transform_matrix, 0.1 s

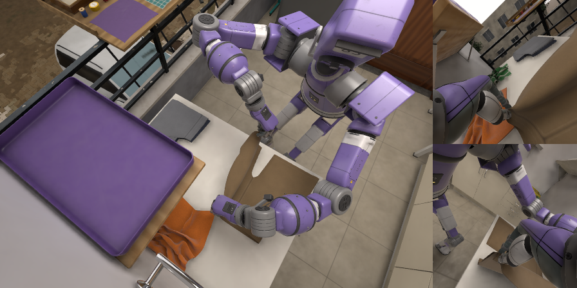R 340 -11 974, 6 -4 -100, -23 97 -5, 0, tips 15 38 125, 21 52 126, 3 51 127, -12 47 122. L 640 115 907, 12 -8 -99, -39 91 -12, 0, tips 16 -38 124, 22 -52 126, 2 -47 124, -12 -47 122. Base. Camera 716 198 1739, -24 -32 -92, -79 62 -1
right matrix: -0.972 -0.227 0.064 0.340 -0.229 0.973 -0.040 -0.011 -0.053 -0.053 -0.997 0.974; gripper: 0.000; thumb: 0.015 0.038 0.125; index: 0.021 0.052 0.126; middle: 0.003 0.051 0.127; ring: -0.012 0.047 0.122
left matrix: -0.912 -0.391 0.121 0.640 -0.401 0.913 -0.078 0.115 -0.080 -0.120 -0.990 0.907; gripper: 0.000; thumb: 0.016 -0.038 0.124; index: 0.022 -0.052 0.126; middle: 0.002 -0.047 0.124; ring: -0.012 -0.047 0.122
base: 0.000 0.000 0.000

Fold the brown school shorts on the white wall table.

right matrix: -0.972 -0.226 0.072 0.331 -0.230 0.972 -0.051 0.017 -0.059 -0.066 -0.996 0.984; thumb: 0.020 0.078 0.105; index: 0.019 0.030 0.115; middle: 0.005 0.038 0.120; ring: -0.012 0.048 0.122
left matrix: -0.912 -0.391 0.123 0.635 -0.403 0.909 -0.104 0.130 -0.071 -0.144 -0.987 0.911; thumb: 0.019 -0.073 0.106; index: 0.018 -0.028 0.114; middle: 0.005 -0.039 0.119
